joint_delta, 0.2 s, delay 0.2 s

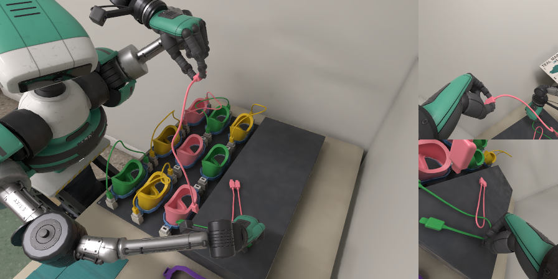R joints 92 17 -75 50 104 -65 -71, 680 -32 21, 24 2 -97, -3 100 1, 0, tips 16 40 125, 19 52 126, 7 45 63, -10 42 56, -22 42 51. L joints 133 34 -65 104 66 -91 57, 507 45 450, 49 -8 -87, -86 15 -50, 3, tips 15 -34 125, 16 -60 125, 7 -45 63, -10 -43 56, -22 -42 51. Torso joints 176. Base. Camera 756 -406 740, -33 66 -67, 90 44 0

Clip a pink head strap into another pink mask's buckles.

R510502504504500490508519t499482498i496518499m499499511r500499506l501497508 L432633517513524598384497t502486496i502513495m500500500r500500500l500500500 B500500500
